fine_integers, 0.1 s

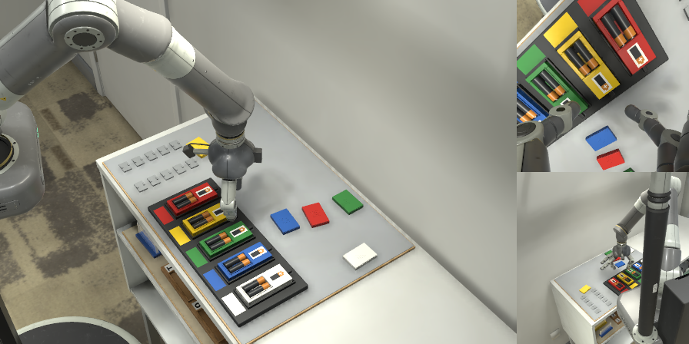R 550 -51 86, 0 3 -100, 41 91 3, 67, tips 0 -46 176, 30 124 157, 0 44 178, -30 124 157. Base. Camera 299 -1163 1248, 19 70 -69, 96 -29 -2
55035,-5137,8633,-6650,-30671,-470,6699,0,-4632,17586,3034,12447,15725,0,4397,17797,-3034,12433,15724,0,0,0

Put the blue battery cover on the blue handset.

60129,-7273,8521,-2044,-31337,-292,6756,0,-4634,17591,3034,12364,15805,0,4433,17802,-3034,12370,15747,-3,0,-1
